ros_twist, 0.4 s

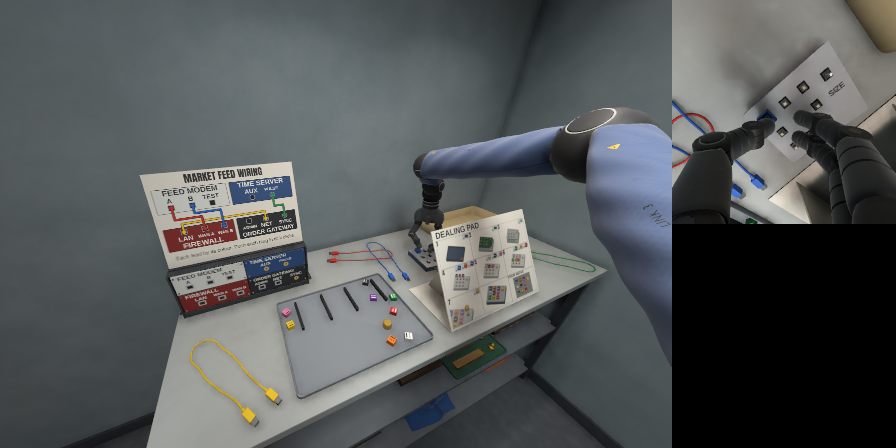R 987 -272 69, -2 -6 -100, -33 -94 6, 22, tips 0 -23 177, 15 22 178, -15 22 178. Base. Camera 149 6 593, 88 11 -46, 12 -99 0

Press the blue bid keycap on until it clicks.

twist: {linear: {x: 0.001, y: 0.004, z: -0.030}, angular: {x: 0.01, y: 0.00, z: 0.00}}
gripper: {position: 0.022}
thumb: {thumb_x: 0.000, thumb_y: 0.000, thumb_z: 0.000}
index: {index_x: 0.000, index_y: 0.000, index_z: 0.000}
middle: {middle_x: 0.000, middle_y: 0.000, middle_z: 0.000}
cmd_vel: {linear: {x: 0.000, y: 0.000}, angular: {z: 0.000}}
